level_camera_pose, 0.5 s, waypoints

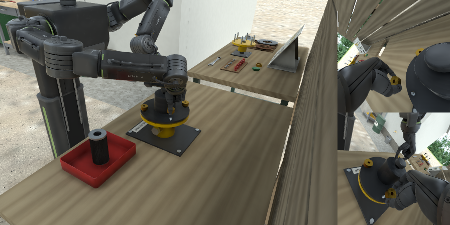R 24 410 712, 0 100 0, 11 0 99, 12, tips 13 21 104, 13 55 105, 6 37 53, -8 34 48, -18 34 44. L 8 410 893, 0 100 0, -93 0 -38, 11, tips 13 -24 104, 13 -57 105, 6 -38 53, -8 -37 47, -18 -35 43. Base. Camera 572, 2 51 86, 100 -4 0
R506602428500600500511500599012t500500500i500500500m500500500r500500500l500500500 L502603473500600500407500462011t500500500i500500500m500500500r500500500l500500500 B500500500

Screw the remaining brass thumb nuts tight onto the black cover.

R506602429500600500510500600000t501515496i502485495r500500501 L496602467500600501419501441000t501484495i502515495
